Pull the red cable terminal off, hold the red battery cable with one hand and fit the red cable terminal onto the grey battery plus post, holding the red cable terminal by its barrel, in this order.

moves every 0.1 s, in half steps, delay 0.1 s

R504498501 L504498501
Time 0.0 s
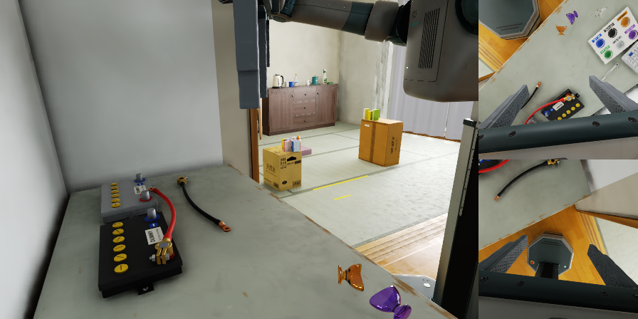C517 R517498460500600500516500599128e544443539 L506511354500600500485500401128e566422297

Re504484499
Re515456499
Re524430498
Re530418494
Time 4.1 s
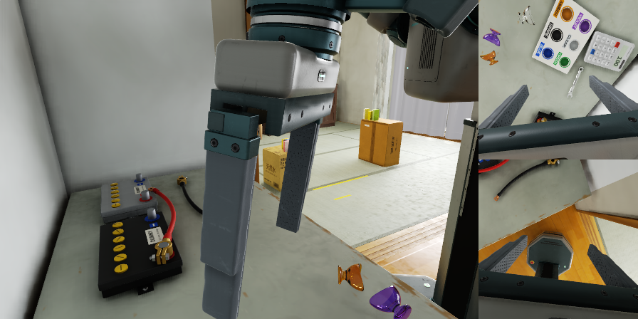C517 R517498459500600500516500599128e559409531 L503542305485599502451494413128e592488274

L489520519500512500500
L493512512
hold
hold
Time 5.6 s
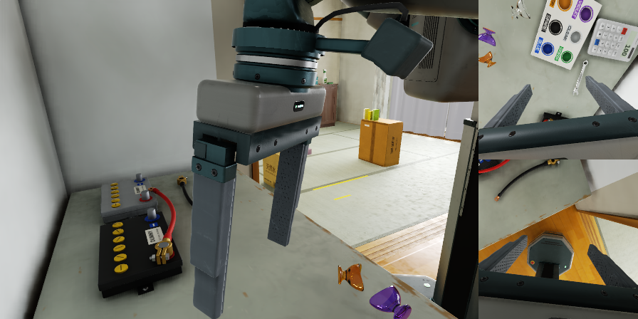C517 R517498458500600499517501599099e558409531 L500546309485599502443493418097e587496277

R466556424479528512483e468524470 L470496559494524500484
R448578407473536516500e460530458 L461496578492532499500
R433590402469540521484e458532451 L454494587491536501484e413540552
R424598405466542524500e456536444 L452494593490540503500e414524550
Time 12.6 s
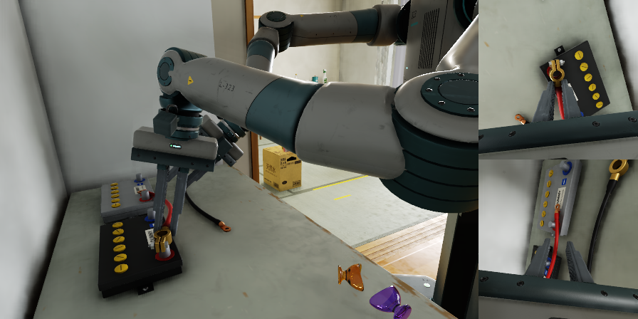C517 R456563410424563484556576532034e530472488 L464566360476597496403476490015e546516311

R458536468500494500500e506570477 L501496503
R455538471e508564467
R462530482499496502500e506552470
R474522489e507544481
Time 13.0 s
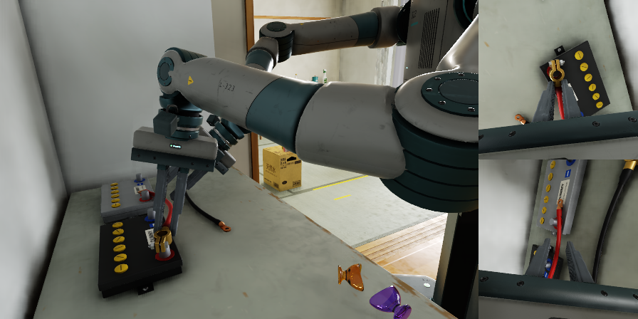C517 R449569406425563482556576534034e531482483 L464566360476597496403476490015e546516311

R487510495
hold
hold
R502498501498500499466
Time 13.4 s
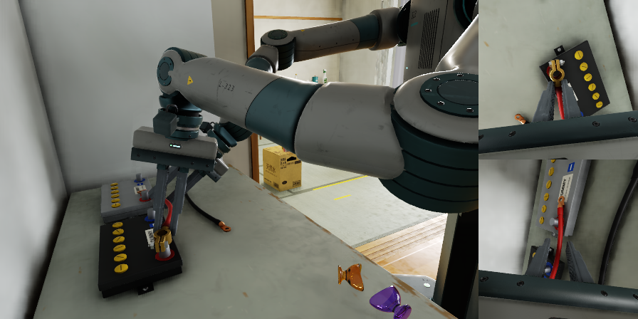C517 R446571405424563481555576534034e531485483 L464566360476597496403476490015e546516311

hold
hold
hold
hold
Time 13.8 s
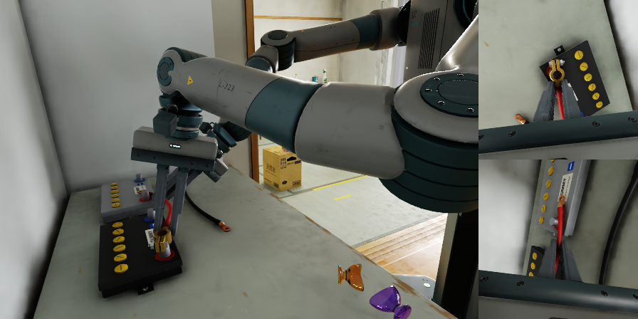C517 R446571404425563481555576533009e531485483 L464566360476597496403476490015e546516311

hold
R503494503
R502484505 L504488501504502501500
R503468510500502500500 L502480505506504502500
R508448524500508500500 L498464516506508502500
R516434544500516500500 L493454531502516501500
R527428573500528500500 L483448558500526500500
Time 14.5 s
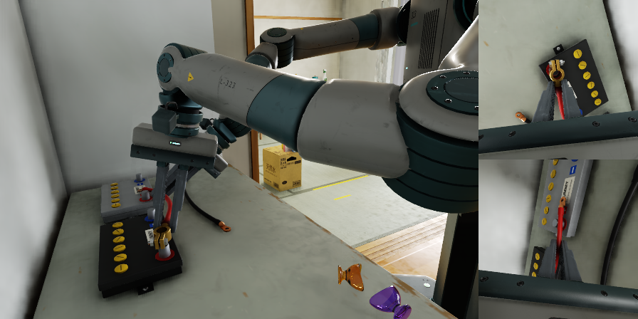C517 R447566406424563482556576532009e530480486 L463563361475597499403475492015e545515311

R535430598500538500500e495444545 L475450580500538500500e470490532
R546444614500548500500e498454542 L469458597500546500500e443482563
R552460621500552500500e498466535 L466466607500552500500
R555474618500556500500e499482525 L464476610498554499500e461484554
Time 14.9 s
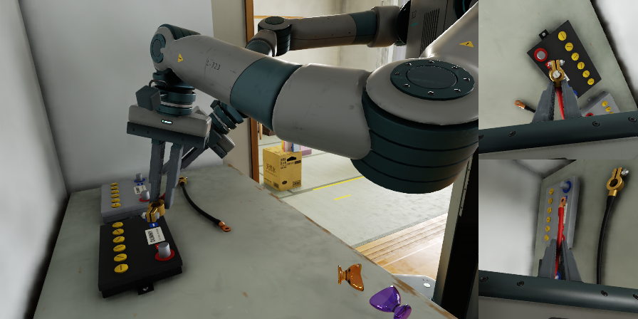C517 R452556421422563498561576520009e530472494 L459556373476597505404475512015e537512319

R557486614500558500500 L464486612499556502500e445488582
R556494603502558501500 L462494612499556502500
R555500596502558501500 L460500611500556500500
R554508587502558501500 L461508609499556502500
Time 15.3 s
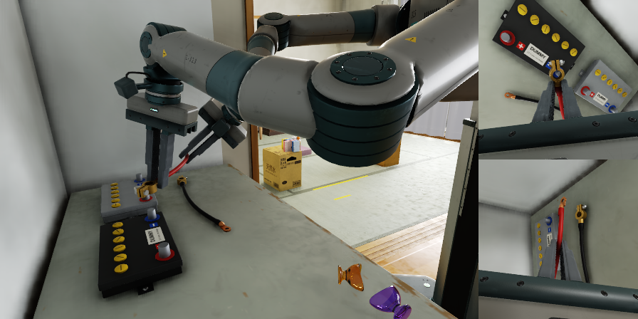C517 R461554439425563522564577500009e530471496 L453554391479597512412476541015e529510332

R550516580500556500500 L461516607499556502500
R544526567500554500500 L464526600499552502500
R537534556500548500500 L468534588499546502500
R528542540502538501500 L474542567499536504500
